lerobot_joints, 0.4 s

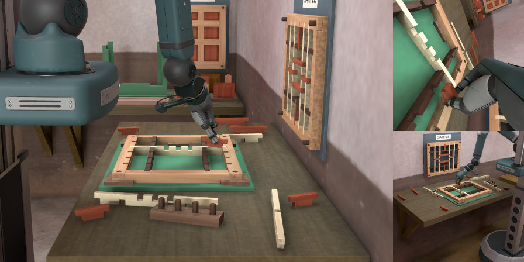R joints -55 46 124 -36 -39, 358 410 72, 44 -2 -90, 9 100 2, 1, tips 16 36 124, 16 58 125, 6 45 62. Torso joints 717. Base. Camera 312 -989 413, 0 97 -22, 100 0 1
{"j1.pos": -55.0, "j2.pos": 46.3, "j3.pos": 124.2, "j4.pos": -35.8, "j5.pos": -38.6, "grip.pos": 1, "thumb_x.pos": 15.5, "thumb_y.pos": 36.0, "thumb_z.pos": 123.7, "index_x.pos": 15.9, "index_y.pos": 58.0, "index_z.pos": 125.3, "middle_x.pos": 6.5, "middle_y.pos": 45.0, "middle_z.pos": 62.4, "t1.pos": 716.8, "forward.pos": 0.0, "left.pos": 0.0, "turn_left.pos": 0.0}

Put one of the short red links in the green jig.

{"j1.pos": -54.6, "j2.pos": 48.9, "j3.pos": 123.7, "j4.pos": -39.6, "j5.pos": -39.3, "grip.pos": 0, "thumb_x.pos": 16.6, "thumb_y.pos": 46.9, "thumb_z.pos": 120.1, "index_x.pos": 17.8, "index_y.pos": 46.2, "index_z.pos": 121.2, "middle_x.pos": 6.5, "middle_y.pos": 45.0, "middle_z.pos": 62.3, "t1.pos": 716.8, "forward.pos": 0.0, "left.pos": 0.0, "turn_left.pos": 0.0}
